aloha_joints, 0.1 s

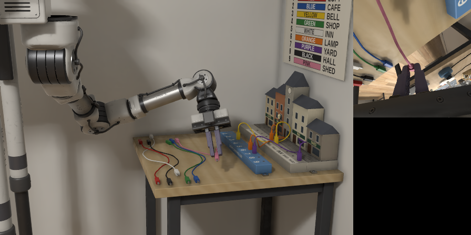R joints -78 52 75 105 -89 -98 -92, 678 82 78, 2 -58 -81, 92 -30 24, 11. Torso joints 683. Base. Camera 318 -1146 517, 19 95 -25, 98 -19 0
[-1.354, 0.904, 1.303, 1.834, -1.545, -1.706, -1.601, 0.10, 0.683, 0.000, 0.000, 0.000]

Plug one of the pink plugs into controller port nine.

[-1.299, 0.986, 1.304, 1.838, -1.467, -1.674, -1.465, 0.00, 0.683, 0.000, 0.000, 0.000]
